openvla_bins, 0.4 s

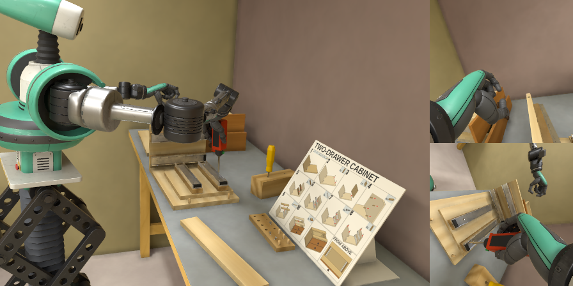R 4 -12 1438, 26 80 54, -69 -24 68, 35, tips 6 17 124, 22 66 124, 6 69 125, -11 72 121, -28 67 109. L -169 -175 1748, 72 63 30, -56 78 -29, 10, tips 17 -29 106, 18 -65 108, 7 -44 74, -10 -40 66, -21 -39 60. Base. Camera 646, 5 -95 -30

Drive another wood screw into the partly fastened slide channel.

164 148 87 130 81 115 54 128 128 128 128 128 128 128 128 128 128 128 128 128 128 128 128 127 128 128 128 128 27 128 128 128 128 128 128 128 128 128 128 128 128 128 128 128 128 128 128
